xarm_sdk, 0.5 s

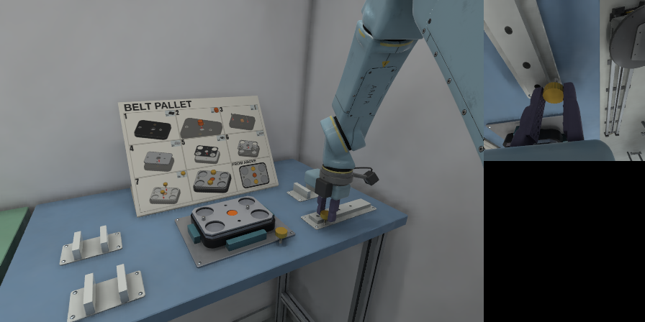R 508 -252 37, 0 1 -100, -100 0 0, 24. Base. Camera 135 170 361, 83 -43 -34, -46 -89 1
arm.set_servo_cartesian([507.7, -252.1, 37.2, -179.9, 0.4, -90.0])
arm.set_gripper_position(280)
base.move(0.0, 0.0, 0.0)

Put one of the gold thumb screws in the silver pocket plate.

arm.set_servo_cartesian([512.3, -237.0, 63.8, -180.0, 0.5, -86.3])
arm.set_gripper_position(0)
base.move(0.0, 0.2, 0.0)
